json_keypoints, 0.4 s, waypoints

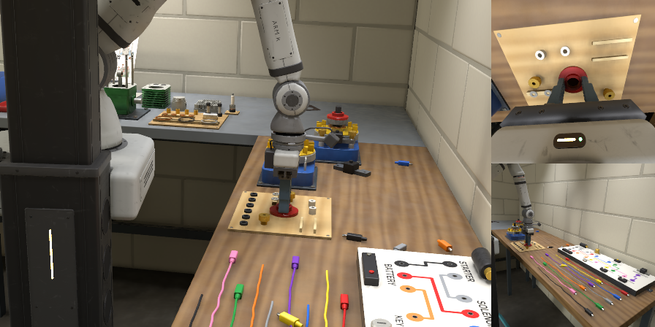R 55 -407 21, 0 0 -100, -99 14 0, 33. Base. Camera -1195 -299 473, 96 -2 -28, -1 -100 4
{"arm": {"points": [54.9, -407.0, 140.9, 80.8, -410.6, 20.9, 28.6, -403.4, 21.0]}, "base": [0.0, 0.0, 0.000]}

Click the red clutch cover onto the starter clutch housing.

{"arm": {"points": [164.8, -419.6, 238.4, 185.3, -422.6, 118.4, 143.9, -416.9, 118.5]}, "base": [-0.2, 0.0, 0.000]}
